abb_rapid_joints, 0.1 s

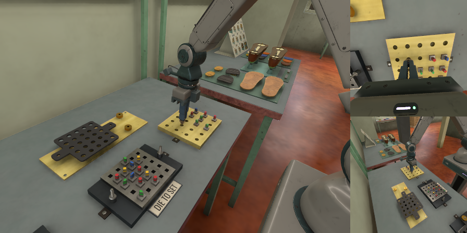R joints 26 38 11 108 -12 34 -13, 527 -149 59, 0 0 -100, 10 -100 0, 4. Torso joints 545. Base. Camera 208 360 448, 48 -69 -55, -78 -62 9
MoveAbsJ [26.3,38.3,11.0,108.3,-11.9,34.4,-13.2], vmax, fine, tool0;
g_MoveTo 3.9;
Set_torso [544.7];
Set_base [0.0,0.0,0.0];

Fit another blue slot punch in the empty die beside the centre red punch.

MoveAbsJ [26.3,34.0,13.0,109.7,-11.8,37.5,-15.6], vmax, fine, tool0;
g_MoveTo 0.2;
Set_base [-0.1,0.0,0.0];
